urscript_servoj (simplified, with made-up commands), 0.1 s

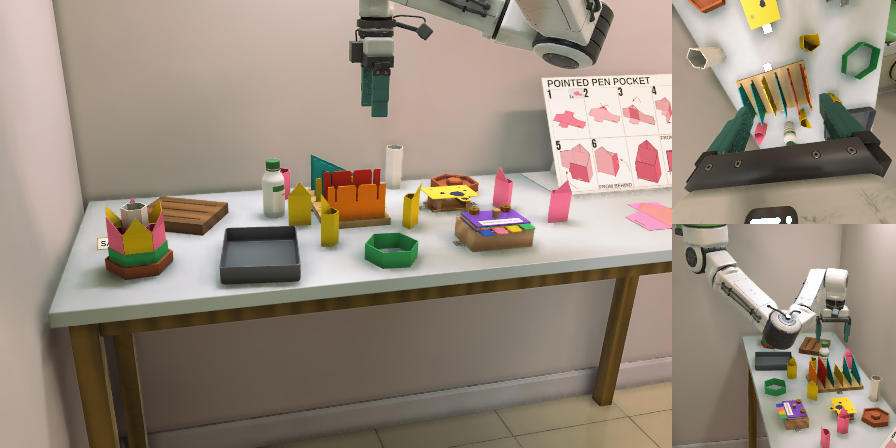R joints -85 -63 92 123 68 -106 -22, 669 -288 217, -1 1 -100, -73 68 1, 94. Torso joints 440. Base. Camera -3 646 443, 58 -72 -38, -77 -63 1
servoj([-1.4823, -1.0970, 1.5985, 2.1523, 1.1887, -1.8529, -0.3865])
rq_move(0)
set_torso([0.440])
set_base([0.000, 0.000, 0.0000])

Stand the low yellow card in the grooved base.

servoj([-1.5470, -1.1052, 1.5891, 2.0943, 1.1703, -1.8097, -0.4615])
set_base([0.000, 0.000, 0.0001])
